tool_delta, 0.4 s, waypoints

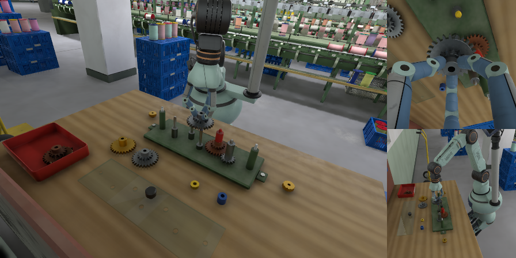R 46 291 526, -1 100 0, 100 1 -2, 19, tips 0 -17 145, 15 8 145, -15 9 146. Base. Camera 446, 4 55 83, 100 -8 0

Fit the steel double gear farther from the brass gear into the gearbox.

R508508514500501500486t500524486i471484478m530482477 B500500500
